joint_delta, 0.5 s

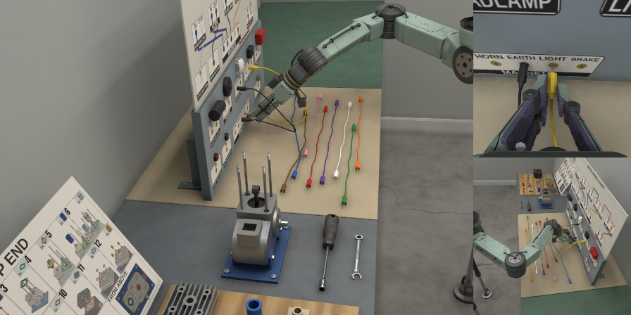R joints 54 95 -93 113 53 -65 68, 855 24 57, 70 1 -72, 2 -100 0, 12. Torso joints 610. Base. Camera 513 1501 812, 24 -82 -52, -97 -23 -8

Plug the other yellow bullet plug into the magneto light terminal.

R487493497472501508487488
